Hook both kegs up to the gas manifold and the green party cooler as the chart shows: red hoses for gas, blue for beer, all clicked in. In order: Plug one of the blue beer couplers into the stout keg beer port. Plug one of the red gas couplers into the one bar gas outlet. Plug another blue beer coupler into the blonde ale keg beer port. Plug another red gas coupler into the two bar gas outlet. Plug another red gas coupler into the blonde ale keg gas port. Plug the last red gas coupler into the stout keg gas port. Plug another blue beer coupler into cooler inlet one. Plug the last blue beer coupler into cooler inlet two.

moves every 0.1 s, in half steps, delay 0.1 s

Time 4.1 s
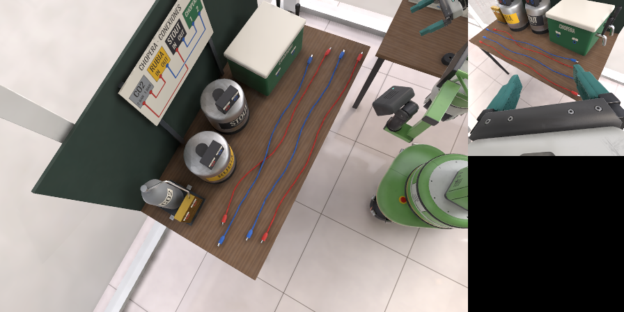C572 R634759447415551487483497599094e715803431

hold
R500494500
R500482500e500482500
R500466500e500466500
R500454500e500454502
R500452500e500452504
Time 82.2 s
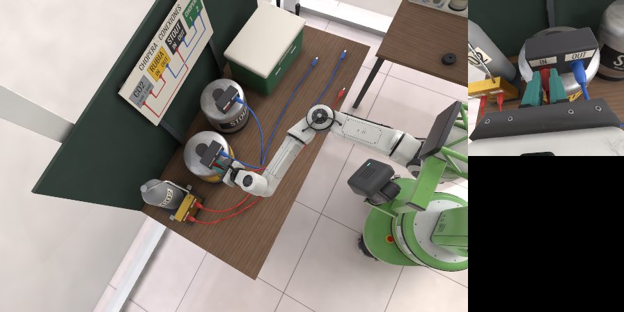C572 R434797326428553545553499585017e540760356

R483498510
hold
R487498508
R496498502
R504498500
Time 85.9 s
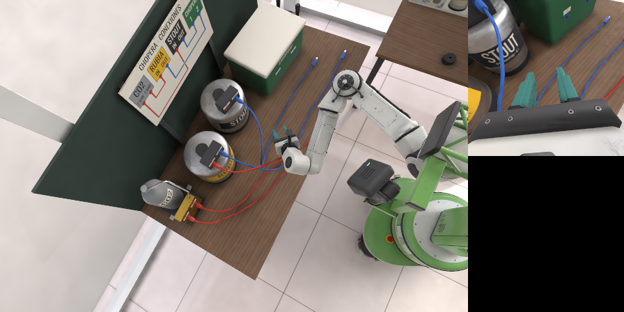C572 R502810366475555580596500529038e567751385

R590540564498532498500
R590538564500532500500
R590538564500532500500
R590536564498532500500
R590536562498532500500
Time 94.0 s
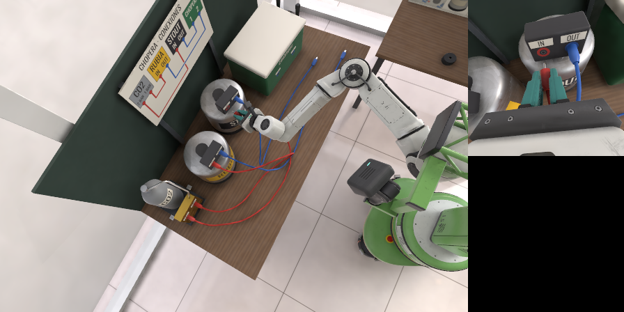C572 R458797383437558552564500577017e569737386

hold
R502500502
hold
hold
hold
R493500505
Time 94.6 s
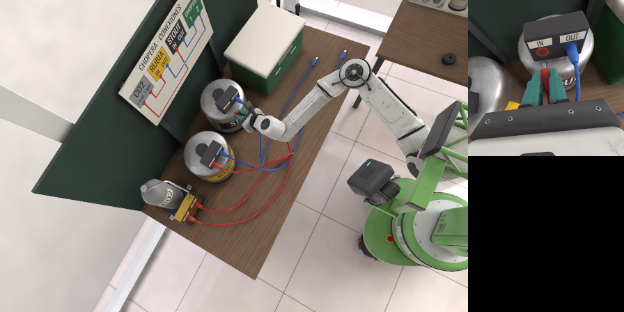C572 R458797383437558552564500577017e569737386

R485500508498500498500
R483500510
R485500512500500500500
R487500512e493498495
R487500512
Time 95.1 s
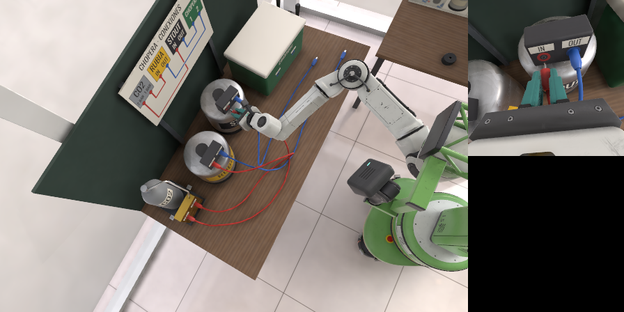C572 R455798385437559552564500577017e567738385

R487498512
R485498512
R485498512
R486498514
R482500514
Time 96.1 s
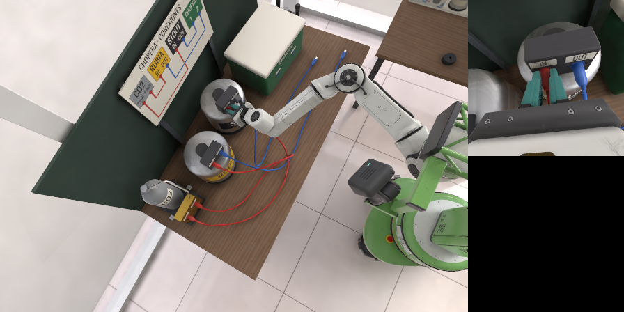C572 R449797390438559551564500577017e564739383

R495500505
R502500500
R504500498
hold
hold
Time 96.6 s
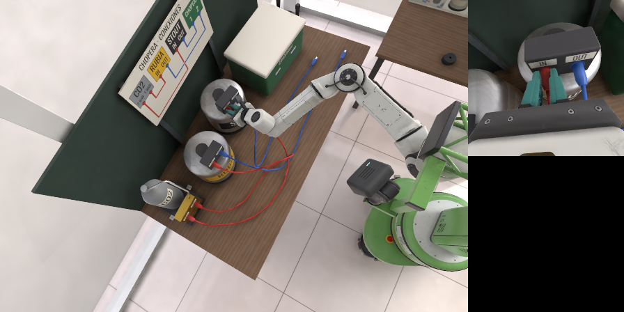C572 R449798390437558551564500577017e565739383

R502498500500500500521
hold
hold
hold
hold
hold
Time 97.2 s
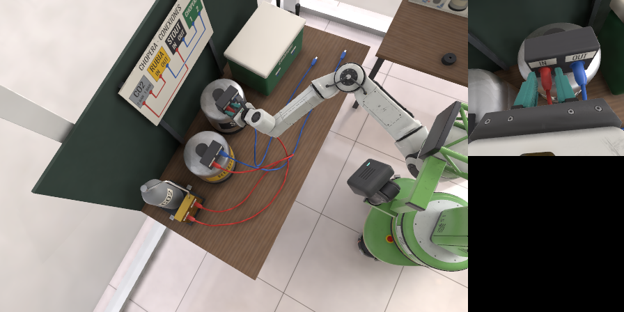C572 R449797390437558551564500577033e565739383

R502498498
R507490493
R515478488
R532460478500502500500
R547448474500504500500e527448509
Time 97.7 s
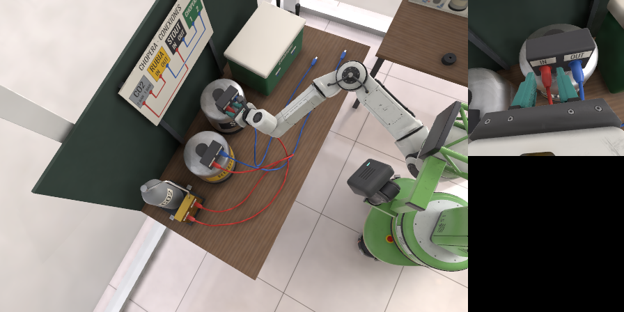C572 R451795388437558552564500577038e566737384

R570462497500514500500
R588490530500526500500
R595516553502534500500
R594528563502536500500
R593534567500536500500e541510523
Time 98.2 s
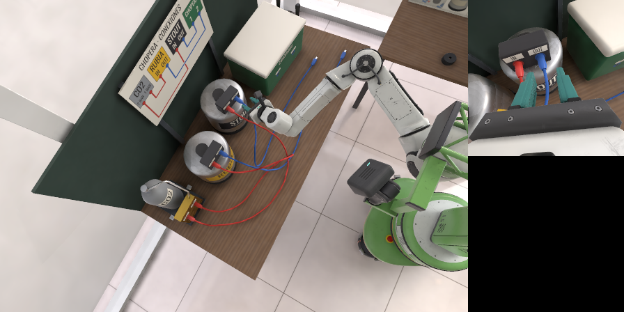C572 R473790393448557563578500563038e576730389

R593534569500536500500e537512520
R591534567502536500500e534514518
R591536567502538500500e534518518
R589538568502538500500e532522516
R587542568502536500500e530526514
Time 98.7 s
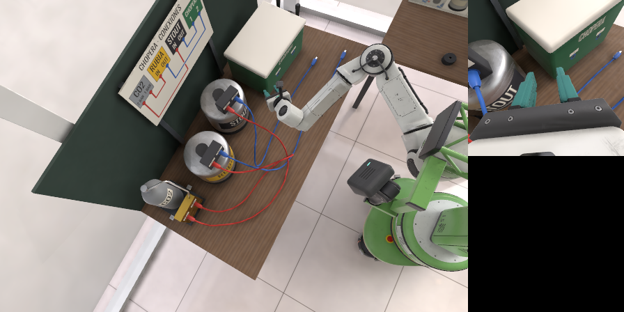C572 R497800411472557577594500534038e586733394

R581546571502536500500e530530514
R577548571502536500500e524532511
R575552571502536500500
R571554570502534500500
R567556570502534500500
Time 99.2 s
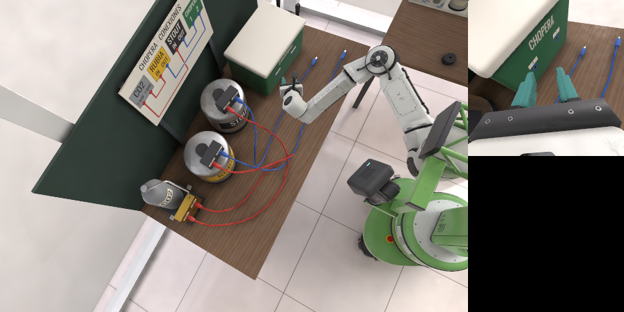C572 R518813431499555583600500502038e594742398

R565560571502534500500
R561562571502534500500e500544498
R559562571502534500500
R559562569502532500500
R557562570500532500500e497568492
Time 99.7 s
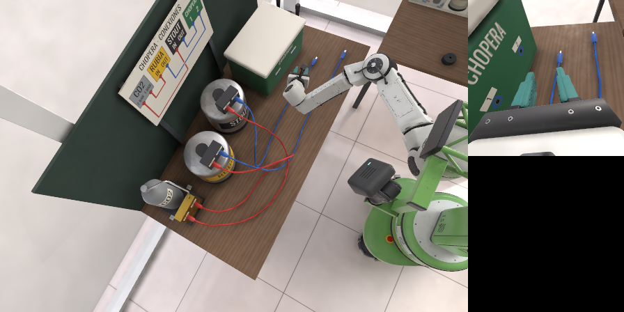C572 R535829450525554580595500470038e595755398

R554554566502530500500e497574488
R549550556502526500500
R535534540502520500500
R519524524500512500500
R507510511
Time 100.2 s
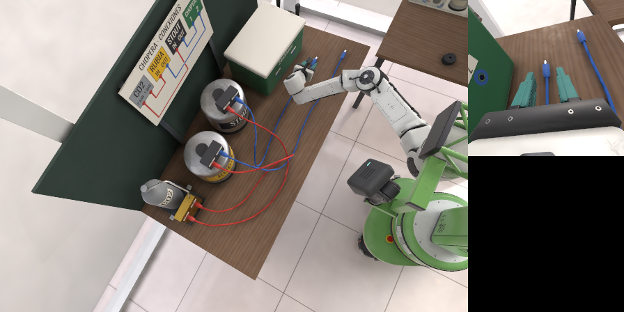C572 R547842465544553572585500448038e592771395

hold
hold
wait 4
R498498498
hold
hold
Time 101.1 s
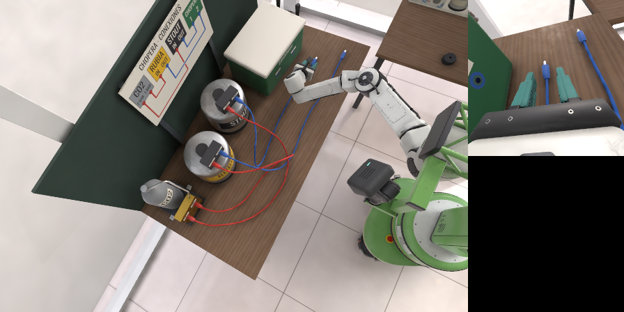C572 R548843466544553572585500448038e592772394

hold
R505506507
R510516519
R516528534e499534488
R521538544e496546480
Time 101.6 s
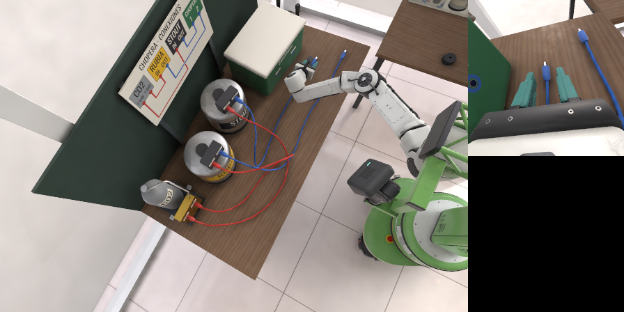C572 R549845468544553572585500447038e591773394

R521544538
R516542528
R508534515
R503524508
R502512504
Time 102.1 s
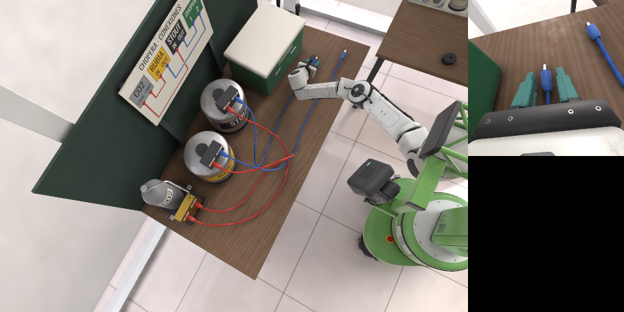C572 R553856476545553572585500447038e587784388

hold
hold
R500502500500500500462
hold
hold
hold
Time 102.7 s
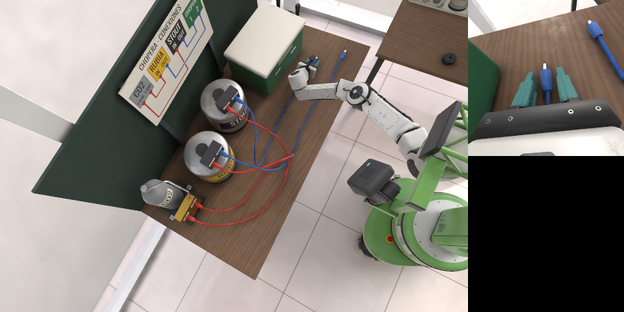C572 R553857477545553572585500447038e586786387

hold
hold
hold
hold
hold
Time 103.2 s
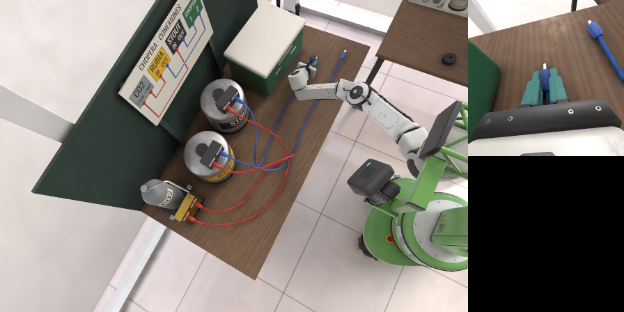C572 R553857477545553572585500448017e586786387

hold
R500490498
R497476494
R495446491
R490426487500498500500
R484424482500488500500
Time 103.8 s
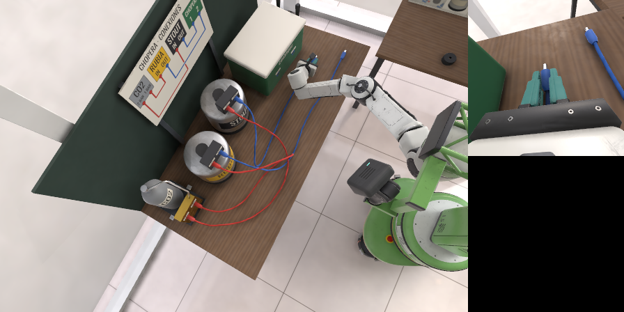C572 R552849475544553572585500448017e590781390

R477438477500478500500
R473464475500470500500
R471486477500464500500
R471496477500462500500
R471496477500464500500
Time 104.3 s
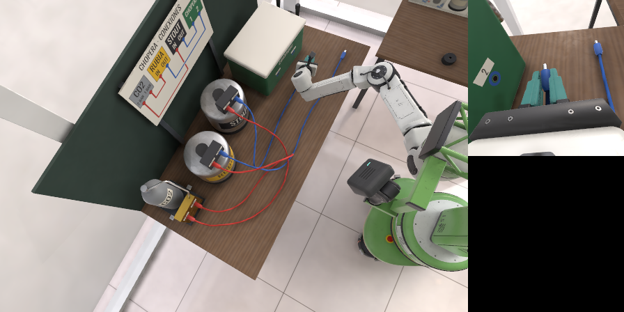C572 R546838470527553580595500468017e603770398

R469496476500464500500
R469496476498462500500
R471496475498462500500e541496505
R469496476500464500500e542508501
R469498474500464500500e534502502
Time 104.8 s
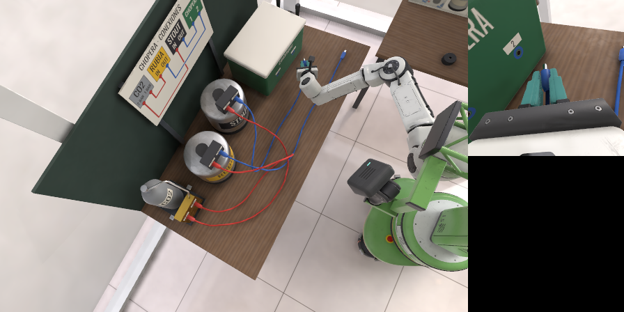C572 R537837462496554584600500505017e613767400

R471496473500462500500e534494502
R471494473500462500500e531488502
R470496471500462500500e527486503
R470498471500462500500
R470496471498464500500
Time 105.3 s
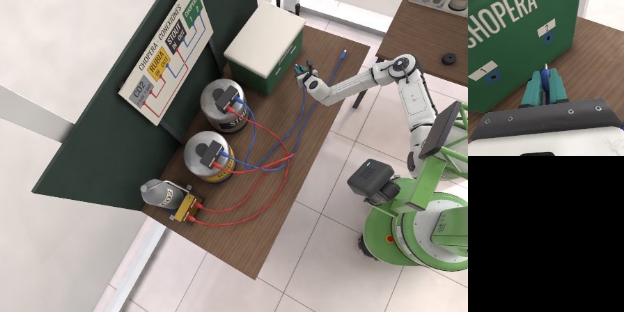C572 R529836455468553578592499538017e621765400

R470494471498464500500
R472496471500462500500
R472498469500462500500
R472498469498464500500
R474496471498466500500
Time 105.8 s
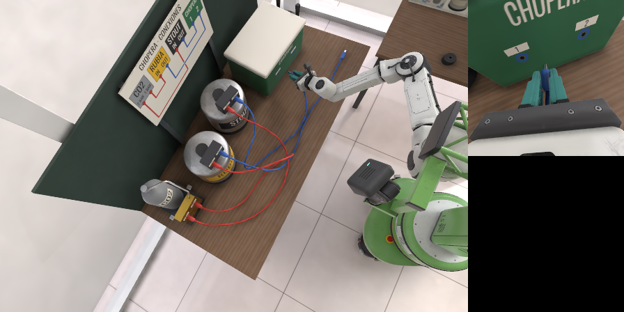C572 R521836447444554563574499567017e627763400

R479496474500470500500
R486498482500478502500
R491498489500486502500
hold
R498498498500498500500
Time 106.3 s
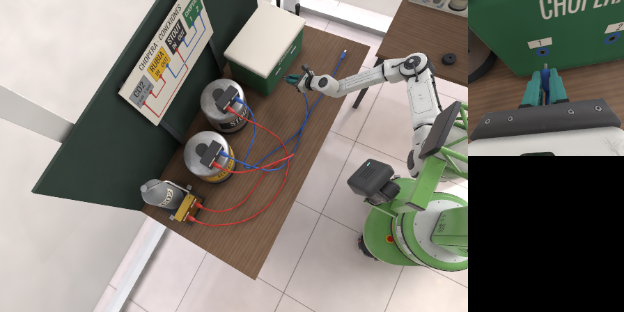C572 R517835442432554550559500581017e630764400

hold
hold
R493498505
R485498510
R483500510
R485500512
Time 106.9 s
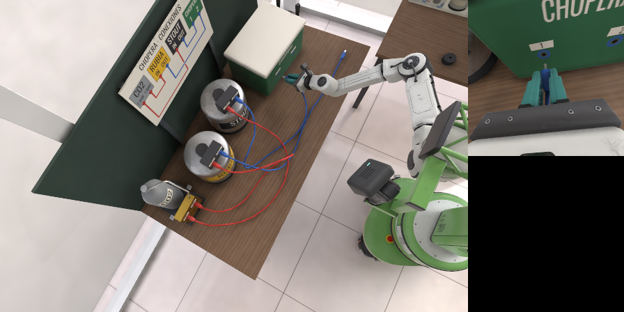C572 R515835443431554549558500581017e628764400

R483500512
R483498512
R485498512
R485498512
R483500510
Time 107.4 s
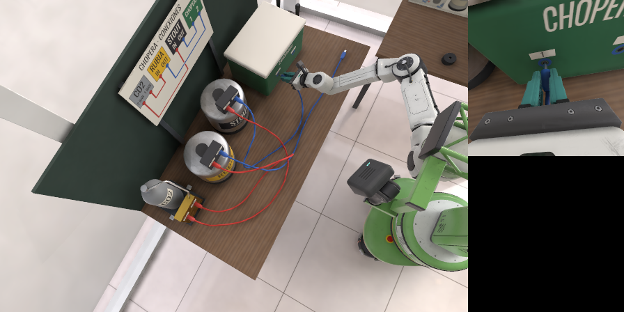C572 R511835446432554549559500581017e624765400

R483500512
R481500512
R481500512
R481500512500500500500
R485500512
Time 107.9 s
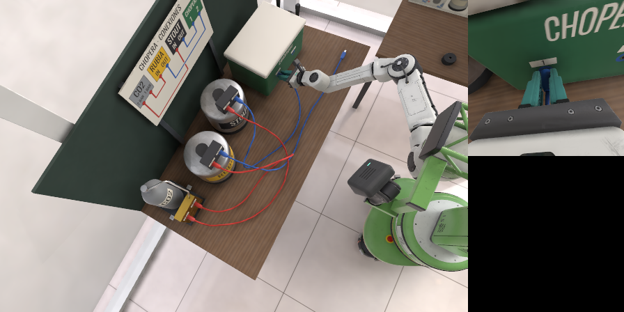C572 R508835448432554549559500581017e620765400

hold
hold
R496498502
R502498498
R503498496
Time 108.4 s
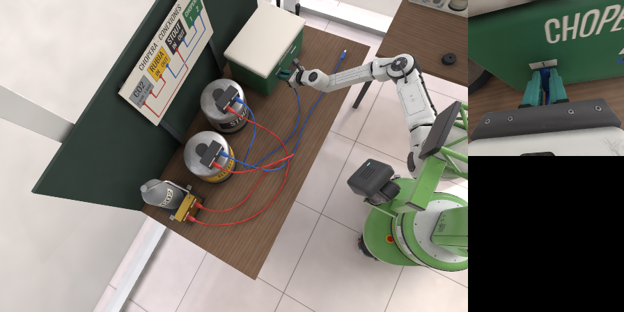C572 R507835449432554549558500581017e619765401

hold
hold
R502498496500500500521
hold
hold
hold
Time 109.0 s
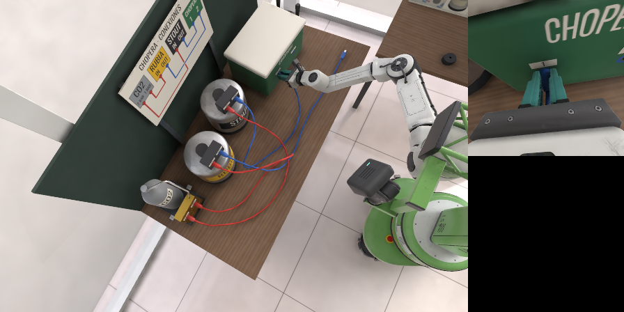C572 R507835449432554550559500581017e619765400

hold
R502500500
R502498500
R507490495
R517478490
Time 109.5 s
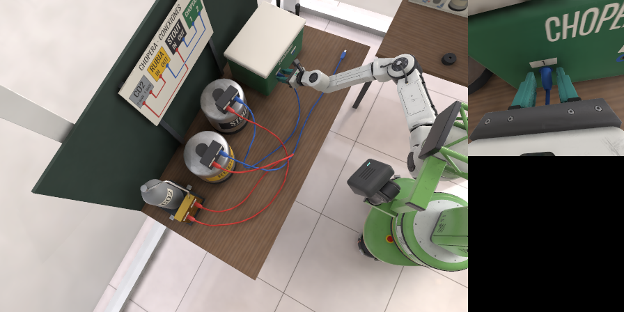C572 R507835448432554550559500581038e620765400

R532458480
R545448472500504500500
R561458487500516500500
R569482506500528500500
R569502522500534500500
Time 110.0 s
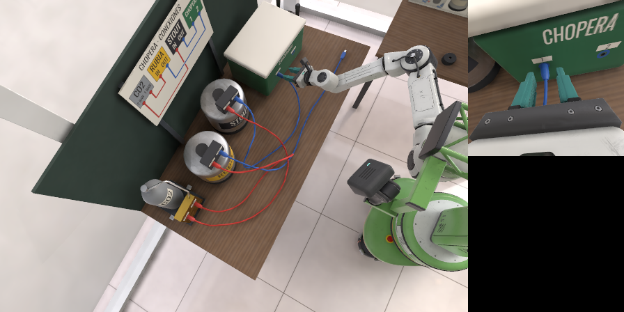C572 R517825444434554553563500578038e629754401

R566514528500536500500
R564518530500538500500
R562518529500538500500e514532496
R562518531500540500500e515538494
R564520528500540500500e509532495
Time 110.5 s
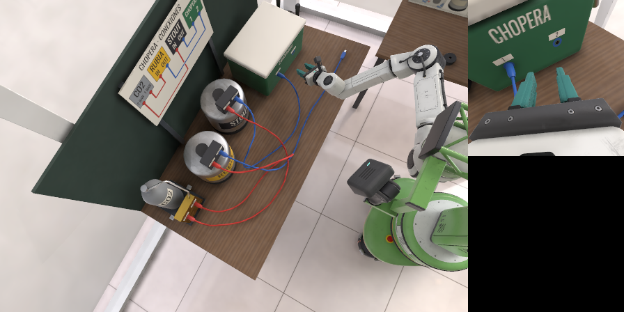C572 R535828451455554572585500553038e635756400

R564518528502538500500
R564518528500538500500
R564518526500538500500
R564518526500538500500
R566518526500538498500
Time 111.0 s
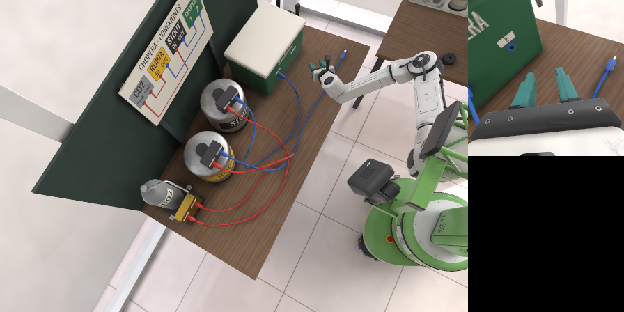C572 R552833459483554583598501520038e637763399

R566518526500538498500
R565518524502538500500
R563518523502538500500
R563516523500538500500
R563518523500538500500
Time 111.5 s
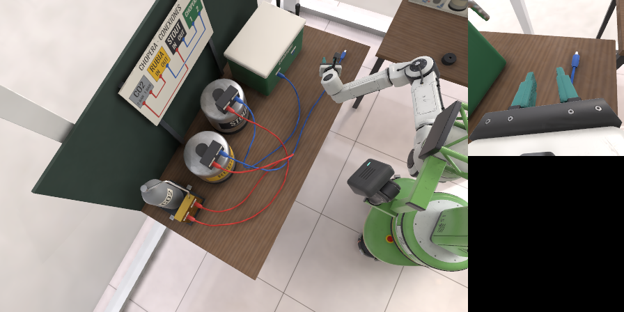C572 R570838466513553584599500485038e636769398

R559518521500536500500
R550516516500532500500
R538508512500524500500
R525506507500514500500
hold
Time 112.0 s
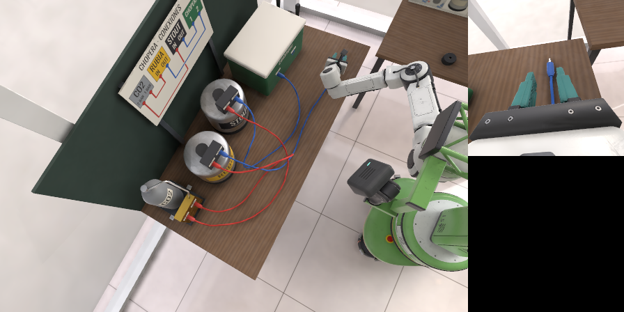C572 R584843471537554576590500456038e633775397

hold
hold
R505506509502502498500
R511514521e486502502
R516528534500502500500
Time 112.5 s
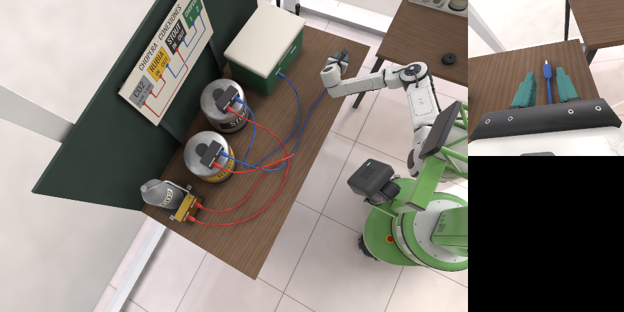C572 R586844472539553575589500454038e633776397

R521536542500502500500
R521544538
R515542526
R508534515500500500500
R505526507
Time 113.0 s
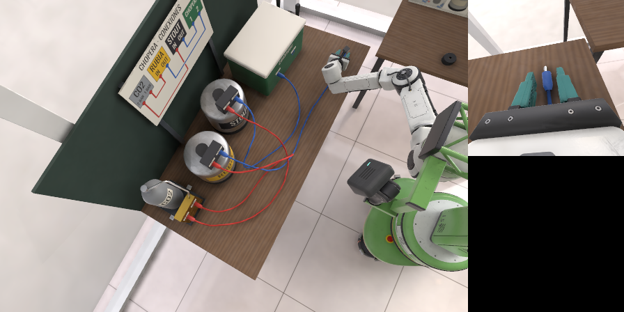C572 R590852481541553574588500452038e628781396

R502512504
R500504500
hold
R500502500500500500462
hold
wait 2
